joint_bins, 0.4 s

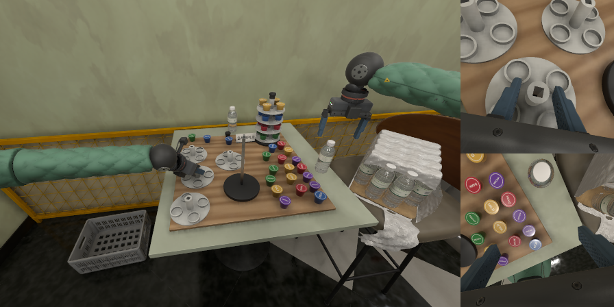R joints 97 54 -86 106 -84 98 -127, 754 -284 242, 0 0 -100, 0 -100 0, 110. L joints 80 65 -95 128 45 -51 53, 710 234 52, 61 -28 -74, -42 -91 0, 45. Torso joints 542. Base. Camera 148 13 566, 80 11 -59, 14 -99 0

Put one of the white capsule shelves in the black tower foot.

128 128 128 128 128 128 128 255 129 129 128 128 130 129 125 48 128 128 128 128
